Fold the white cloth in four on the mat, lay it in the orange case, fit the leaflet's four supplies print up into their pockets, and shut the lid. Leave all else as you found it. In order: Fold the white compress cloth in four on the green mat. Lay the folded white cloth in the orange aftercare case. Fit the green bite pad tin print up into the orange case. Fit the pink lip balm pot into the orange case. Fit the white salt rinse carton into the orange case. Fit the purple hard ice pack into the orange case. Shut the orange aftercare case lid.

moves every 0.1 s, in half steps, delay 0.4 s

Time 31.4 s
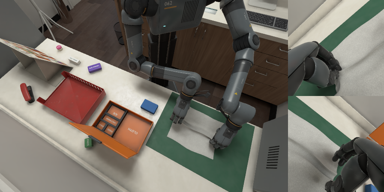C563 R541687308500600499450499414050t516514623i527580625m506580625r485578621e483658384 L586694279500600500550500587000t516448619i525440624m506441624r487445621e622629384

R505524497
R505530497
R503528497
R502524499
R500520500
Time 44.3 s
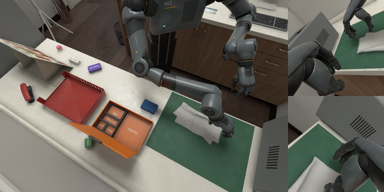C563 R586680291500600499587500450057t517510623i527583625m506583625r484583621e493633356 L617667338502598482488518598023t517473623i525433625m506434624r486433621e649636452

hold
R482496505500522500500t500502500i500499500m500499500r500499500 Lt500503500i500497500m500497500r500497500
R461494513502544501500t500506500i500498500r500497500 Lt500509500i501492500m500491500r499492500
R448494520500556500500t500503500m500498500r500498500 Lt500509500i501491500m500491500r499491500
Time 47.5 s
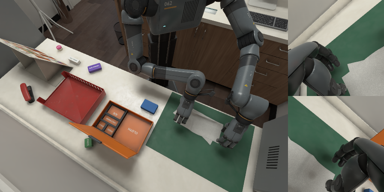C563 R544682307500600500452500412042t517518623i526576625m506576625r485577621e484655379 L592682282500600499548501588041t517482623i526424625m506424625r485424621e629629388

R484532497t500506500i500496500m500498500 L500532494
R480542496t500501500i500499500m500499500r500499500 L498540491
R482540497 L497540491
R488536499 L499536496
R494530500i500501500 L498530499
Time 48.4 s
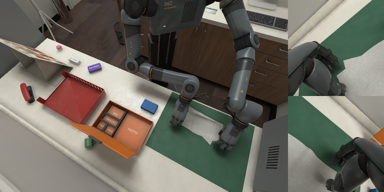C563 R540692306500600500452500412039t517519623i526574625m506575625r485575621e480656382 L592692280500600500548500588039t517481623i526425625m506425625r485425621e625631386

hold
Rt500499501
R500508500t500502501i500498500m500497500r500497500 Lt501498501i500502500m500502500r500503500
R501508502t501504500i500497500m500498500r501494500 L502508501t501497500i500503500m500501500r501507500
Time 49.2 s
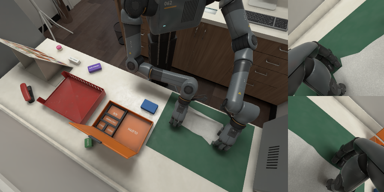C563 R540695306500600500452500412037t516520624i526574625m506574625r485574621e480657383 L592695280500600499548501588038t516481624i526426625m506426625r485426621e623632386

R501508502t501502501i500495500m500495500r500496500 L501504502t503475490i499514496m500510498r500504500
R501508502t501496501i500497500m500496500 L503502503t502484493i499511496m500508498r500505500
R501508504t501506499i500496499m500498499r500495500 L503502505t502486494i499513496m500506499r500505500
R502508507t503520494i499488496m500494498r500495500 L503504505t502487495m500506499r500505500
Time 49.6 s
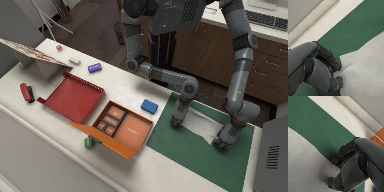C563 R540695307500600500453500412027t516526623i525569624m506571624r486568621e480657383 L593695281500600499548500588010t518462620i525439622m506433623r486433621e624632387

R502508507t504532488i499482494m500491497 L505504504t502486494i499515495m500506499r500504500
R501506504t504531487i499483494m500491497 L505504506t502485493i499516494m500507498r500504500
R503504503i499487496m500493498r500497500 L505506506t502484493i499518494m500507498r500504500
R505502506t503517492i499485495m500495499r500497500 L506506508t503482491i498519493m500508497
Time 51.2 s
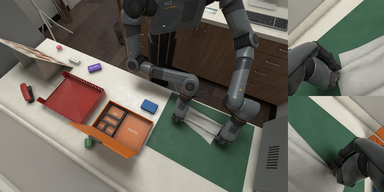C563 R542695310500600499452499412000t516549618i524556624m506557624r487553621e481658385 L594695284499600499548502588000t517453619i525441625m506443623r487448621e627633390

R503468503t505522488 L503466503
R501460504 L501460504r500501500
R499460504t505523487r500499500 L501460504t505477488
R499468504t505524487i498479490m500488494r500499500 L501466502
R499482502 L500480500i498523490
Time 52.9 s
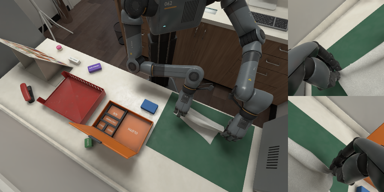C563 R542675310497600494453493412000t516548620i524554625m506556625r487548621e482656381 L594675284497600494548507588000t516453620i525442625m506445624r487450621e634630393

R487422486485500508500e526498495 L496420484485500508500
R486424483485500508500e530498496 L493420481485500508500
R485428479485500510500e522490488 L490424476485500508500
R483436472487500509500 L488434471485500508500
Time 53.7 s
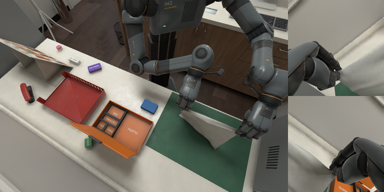C563 R538638303484594469455465417000t516549620i524554625m506556625r487548621e488650371 L591639277483594470545535582000t517453620i524442625m506445624r487450621e639624393

R479500467 L483498466
R490500485 L494498484
hold
L504500501
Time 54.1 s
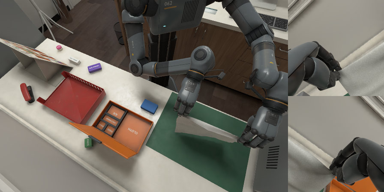C563 R533634295482593467456462419000t516549620i524554625m506556625r487548621e488648369 L586634269482593467545537581000t517453620i524442625m506445624r487450621e634621386

hold
hold
hold
hold
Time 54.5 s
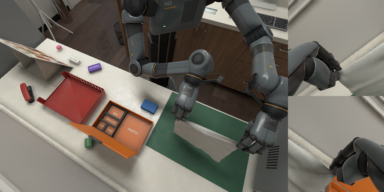C563 R531633291482593467456462419000t516549620i524554625m506556625r487548621e487647368 L584634265482593467545537581000t517453620i524442625m506445624r487450621e631619383

hold
hold
hold
hold
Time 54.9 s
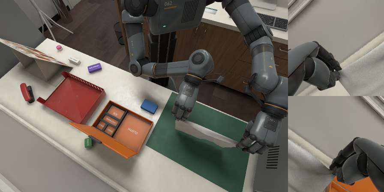C563 R531634291482592467456462419000t516549620i524554625m506556625r487548621e487648368 L584634265482593467545538581000t517453620i524442625m506445624r487450621e631619383

hold
R507514519 L512512516
R518526539 L523524536
R527534552 L533534551
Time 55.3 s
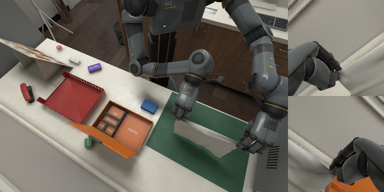C563 R531633291482592466456462419000t516549620i524554625m506556625r487548621e487648368 L584634265482593467545538581000t517453620i524442625m506445624r487450621e631619383

R531536559 L537536557
R533544560502500499500 L537544557
R529548557 L534548554
R526552553502500499500 L531552551502500499500
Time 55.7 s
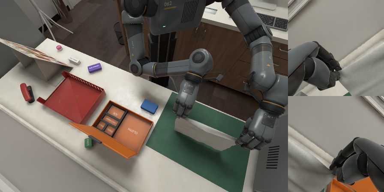C563 R533637296482592466456462419000t516549620i524554625m506556625r487548621e488649371 L587637270482593467545538581000t517453620i524442625m506445624r487450621e634622386

R527556552504500499500 L531554549504500499500
R525556551505502497500 L531556549505500497500
R525556549507502498500e501516532 L530556548505500497500
R525556549507500498500 L528556546507500498500
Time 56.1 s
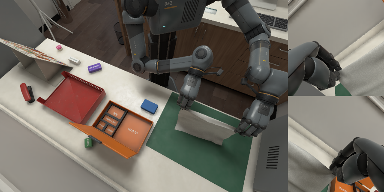C563 R540646308483593467456462418000t516549620i524554625m506556625r487548621e489654378 L594646283482593467545538581000t517453620i524442625m506445624r487450621e641628399

R522554544507500496500 L527554541507500496500
R521554542510500495500 L528554540508500494500
R521552542512500495500 L526552539510500495500
R520548539509500497500 L523548536510498495500
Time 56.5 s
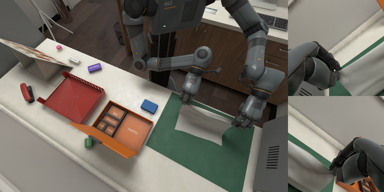C563 R546658319484594469455465418000t516549620i524554625m506556625r487548621e490658385 L600658293483594470545534582000t517453620i524442625m506445624r487450621e646632410

R516540532509500497500 L521540529507498496500
R509526519 L514524517505500497500
hold
hold
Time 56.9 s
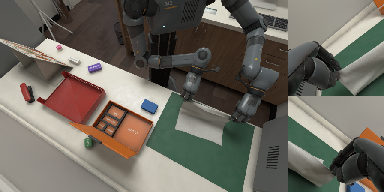C563 R551669328487596475454472416000t516549620i524554625m506556625r487548621e491661392 L604669302487596476546528584000t517453620i524442625m506445624r487450621e648633418

L502502499
hold
hold
R491508489505498497500 L498506491503496497500
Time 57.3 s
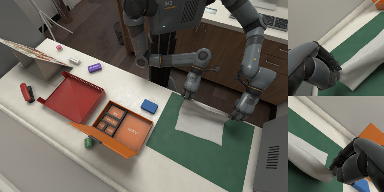C563 R553673331488597478454475415000t516549620i524554625m506556625r487548621e492662396 L606673305488597478547525585000t517453620i524442625m506445624r487450621e649633421

R480518467510494495500 L490514478510492495500
R470526447512490495500 L484524464512490493500
R466530438514488494500e468496482 L481528453514490494500
R465530434514490494500 L479528450514490494500t505476487
R470530433512492495500 L480526448510490493500
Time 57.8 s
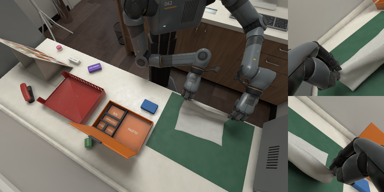C563 R553673331489597479454476414000t516549620i524554625m506556625r487548621e492662396 L606673305489597479546524586000t517453620i524442625m506445624r487450621e649633420

R473530436509492497500e472488467 L484528449508492494500
R474532440509492497500e466484459 L484528449508494494500i498524489r500501500
R478532448507496496500e476486468 L484530454507496496500i498525489
R480536455507498496500 L487530459505498497500
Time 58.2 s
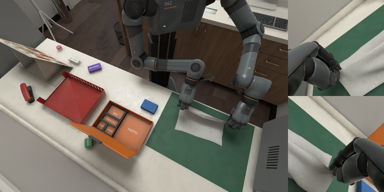C563 R546679318495599488460487409000t516549620i524554625m506556625r487548621e486661392 L602679297494599489541513591000t517453620i524442625m506445624r487450621e642635408

R484536462 L489532466505498497500m500511495
R487534467504500499500 L492530471503498497500
R488532471504500499500 L492530471503500497500t505476486
R487530473 L491528472
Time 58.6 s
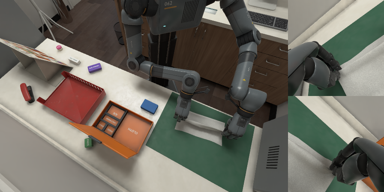C563 R541685306498600495464494407000t516549620i524554625m506556625r487548621e481658385 L598685286497600495537505593000t517452620i525441626m506445624r487450621e633635396

R488524478502500499500t504519490i499482492m500490495r500502500 L492518477502500499500t504480490i498522491m500508496r500499500
R491512483t502506498i499491496m500494497r500504500 L494508484t502493498i499513495m500504498r500496500
R493506488t501488503i500505500m500503499r499511500 L498504487t500512503i500500498m500495499r499492500
R493506490t501484504i501507500m500504499r499508500 L500502487t500515504i500497499m500495500r499494500
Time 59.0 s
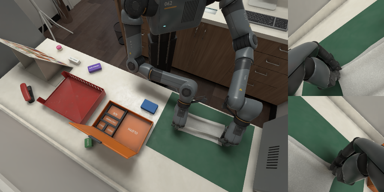C563 R538692297499600499464498407000t516549620i524554625m506556625r487548621e481656382 L595693279499600499536501593000t517452620i524442626m506445625r487451621e623633387

R493506490t501482504i501507500r499508500 L497502489t500517503i500498498m500494499r499492500
R495502488t500484502i501511500m500509500r499509500 L493500490t500518502i501491500m500491500r499491500
R498500493t500485500i501511500m500511500r499509500 L495500494t500519500i501490500m500489500r499486500
Rt500487500r499510500 Lt500518500r499490500
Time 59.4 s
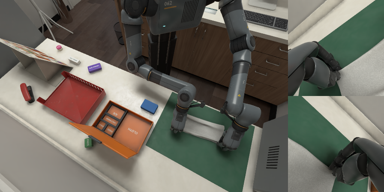C563 R537694294500600499464499407000t516548620i524555625m506557626r487552621e482656381 L594694276499600500536500593000t517453620i525441626m506444625r487447621e620631384

R500492500t500489499r499507500 L500490500t500513499r499493500
R500478500 L500476500t500504500
R500468500t499500500 L500468500t500495500i500499500
R500466500t500504501 L499468502t500492500
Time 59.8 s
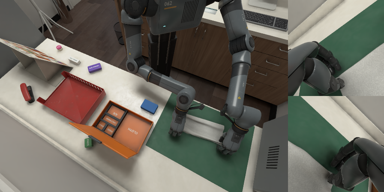C563 R536694292500600500464499407021t517528624i525566624m506566625r486564621e481655380 L593694273500600500536500593024t517474624i525434624m506434624r486436621e617630382

R500476500 L506470514498496499500t500493500
L515474536498492501500
R516490501498490501500 L524472561496486501500
R537478501496478501500i500501500m500501500r500501500 L532462582493482502500
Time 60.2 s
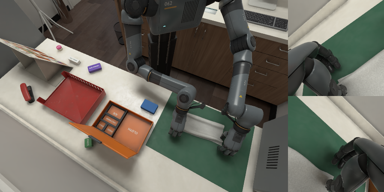C563 R536690292500600499464499407036t517518623i526570625m506571625r485571621e481655379 L593690273499600500536500593038t517484623i526430625m506429624r485429621e619630382

R558468500496460501500t500496500i500504500m500504500r500504500e498486479 L536458596493480502500e574522595
R571468498498444501500t500499500i500501500m500501500r500501500e496482472 L535458600495480503500
R576474495500434500500t500494500i501506500m500505500r500505500e497478468 L535462600495480503500
R573482494502432501500t500500499i500501500m500501500r500501500 L536468598495478503500
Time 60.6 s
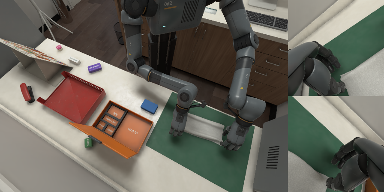C563 R538686292499600499469498405032t517522624i526570625m506571625r485571621e482654378 L597683282500600497529503596032t517477623i526429625m506429624r485429621e632635396

R573486494502430501500t500495500i501506500m500506500r499506500 L537472601494476500500
R574492497502430501500t500500499i500499500m500501500r500501500 L538476605494478500500
R576494497501432498500t500494500i501505500m500506500r499506500 L538480603493478502500
R578498496501432498500t500493500i501507500m500506500r499506500 L539484601496478501500
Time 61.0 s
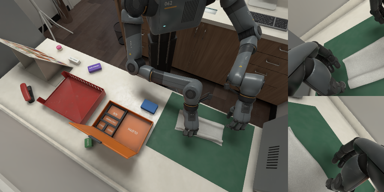C563 R551681291499600498504498400037t517520624i526573625m506573625r485573621e482651373 L604675301499600491516509598032t517477623i526429625m506429624r485429621e642637412

R580502496500430500500i501507500 L533488587496480501500
R581506495500430500500 L523492565496486499500
R573508494501438498500 L515496536500492500500
R562506495501446498500 L507500512
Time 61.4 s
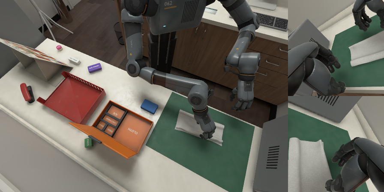C563 R567679290499600499552500415043t517517623i526576625m506577625r485578621e484645365 L612669323500599485499515599032t517477623i526429625m506429624r485429621e648638435

R540504497499466498500
R517500499499486498500
R502500501
hold
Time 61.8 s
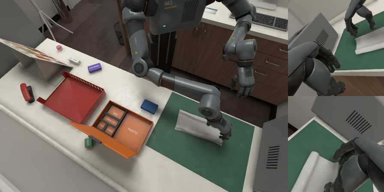C563 R584679289499600500587501450056t517511624i527583625m506583625r484583621e495634357 L617667337502598482488518598032t517477623i526429625m506429624r485429621e649636452

hold
R504514495500502500500
R509532490501504502500
R514544487
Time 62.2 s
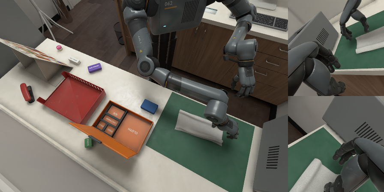C563 R589680288500600499593500464056t517511624i527583625m506583625r484583621e500630355 L617667337502598483488517598032t517477623i526429625m506429624r485429621e649636452

R517550486500504500500
R510546488
R504536493
R501526496
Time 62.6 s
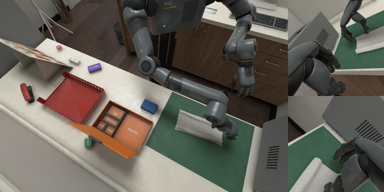C563 R590683287500600500593500463056t517511624i527583625m506583625r484583621e502630355 L617667337502598483488517598032t517477623i526429625m506429624r485429621e649636452

R500522500
R500514500
hold
R498512499500502500500
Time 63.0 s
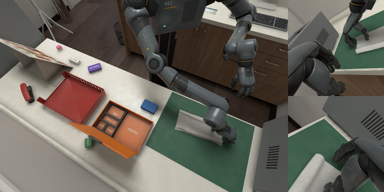C563 R592693285499600500592501461056t517511624i527583625m506583625r484583621e511628357 L617667337502598483488517598032t517477623i526429625m506429624r485429621e649636452

hold
Rm500501500
Rt501503500i500499500m500499500r500499500
R496510501t501505500i500498500r501494500
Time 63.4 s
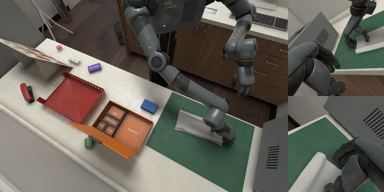C563 R592694285499600500592501461057t516510623i527583625m506583625r484583621e513627357 L617667338502598483488517598032t517477623i526429625m506429624r485429621e649636452

R494510500t501510500i500496500m500498500
R491508502t502520498i499491499m500495499
R491508502t503529495i499486498m500492498
R495508503t503531493i499485497m500490498r500497500
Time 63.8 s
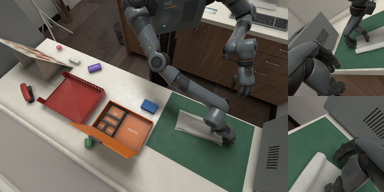C563 R592694285499600499592501461056t516510623i527583625m506583625r484582621e513627357 L617667338502598483488517598032t517477623i526429625m506429624r485429621e649636452

R498508501t503530491i499484497m500489498r501494500
R496506501t502517495i499488498m500490499r501492500
R491504503t500503501i500494500m500492500r501492500
R488502505t499494504i500498501m500495501r501492500
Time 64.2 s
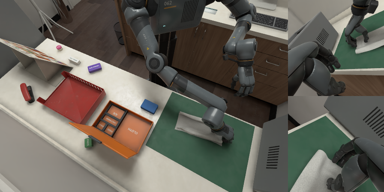C563 R591695285499600500592501461030t517528621i526572623m506577623r485577621e511628357 L617667338502598483488517598032t517477623i526429625m506429624r485429621e649636452

R489504503t499492504i500498501r501493500
R489504501t499492503i500500501m500499501r500496500
R489506501t499491503i500501501m500500501r500499500
R489506503t499489503i500501501r500502500
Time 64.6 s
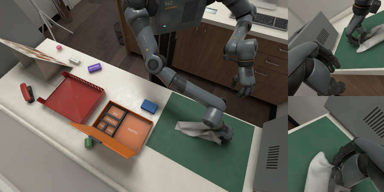C563 R591695286500600499592500461002t519546617i525563623m506566622r485569621e509630357 L617667338502598483488517598032t517477623i526429625m506429624r485429621e649636452

R489506503501500502500t499492503i500501501m500501501r500499500
R489508503t499495502r500497500
R489508503t500506499i500494499m500498500r500496500
R488508505t502518494i499486496m500493498r500496500
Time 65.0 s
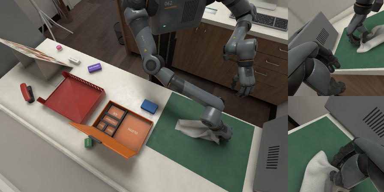C563 R590695286500600499592500461011t518537621i525565624m506565624r486564621e507631357 L617667338502598483488517598032t517477623i526429625m506429624r485429621e649636452

R489508503t503528488i498480493m500490497
R489508503t504527486i498480492m500490496r500498500
R487506502m500491496r500498500
Rt504522488
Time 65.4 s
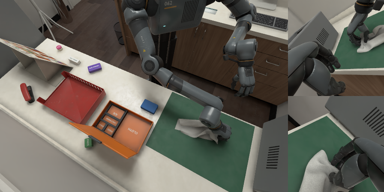C563 R588694287500600499592500461013t517536622i525566625m506565624r486562621e505632358 L617667338502598483488517598032t517477623i526429625m506429624r485429621e649636452

R489506501i499483493m500490497
Rt503522488r500498500
Ri499482493
Rt504523488m500490496
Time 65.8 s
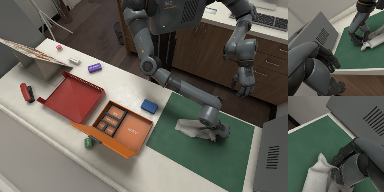C563 R587695287500600499592500461000t518545619i525560624m506562623r486559621e503633358 L617667338502598483488517598032t517477623i526429625m506429624r485429621e649636452

Ri498481493
Rr500499500
Rm500489496
Rt504524487i498480492r500498500
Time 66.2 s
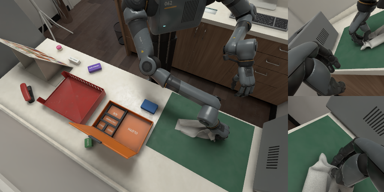C563 R587695288500600499592500461000t518545619i525560624m506562624r486558621e502634358 L617667338502598483488517598032t517477623i526429625m506429624r485429621e649636452

R492504500
R487490502m500489496
R482476505t504525487
R481464507i498479491m500490496r500499500
R483460508m500490496
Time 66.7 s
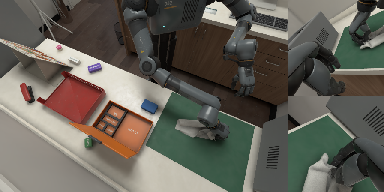C563 R587694288500600499592500461000t518545620i525560624m506561624r487556621e502634358 L617667338502598483488517598032t517477623i526429625m506429624r485429621e649636452

R486460506t504526486
R488466507
R493482504i498478491m500489495r500499500
hold
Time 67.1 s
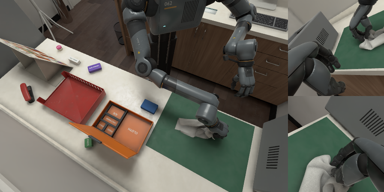C563 R583689289499600500592501461000t518545620i525560625m506560624r487555621e497635358 L617667337502598483488517598032t517477623i526429625m506429624r485429621e649636452

hold
hold
hold
R500498500
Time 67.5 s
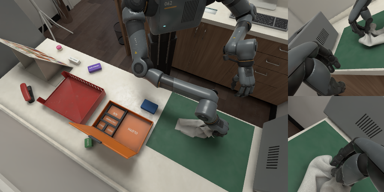C563 R581683290499600500592501461000t517545620i525561625m506559624r487554621e493635357 L617667337502598483488517598032t517477623i526429625m506429624r485429621e649636452

R502498501
hold
hold
R502496501
R507476498
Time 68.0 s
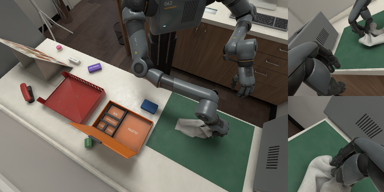C563 R581683290499600500592501461000t517545621i525560625m506559624r487554621e493635357 L617667337502598483488517598032t517477623i526429625m506429624r485429621e649636452

R514452496
R519428491e509466478
R524412488
R526408489
R526408489
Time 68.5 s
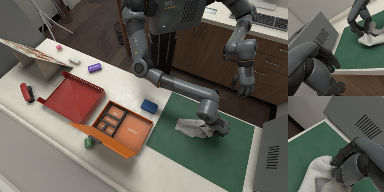C563 R582681289499600500592501461000t517545621i525560625m506559624r487554621e493634356 L617667337502598483488517598032t517477623i526429625m506429624r485429621e649636452

R524412490
R524414490
R521418492
R519422491498500499500
